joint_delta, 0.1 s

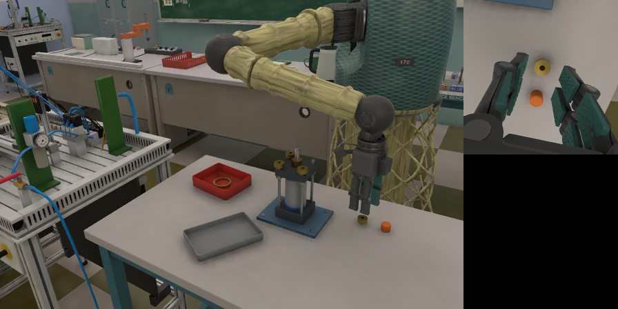R joints 87 44 81 106 -95 -79 4, 719 -152 68, 0 0 -100, -85 52 0, 42. Torso joints 672. Base. Camera 1600 -281 607, -88 -21 -43, -21 98 -5

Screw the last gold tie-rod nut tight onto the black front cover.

R499500499501499502501500 B500500500
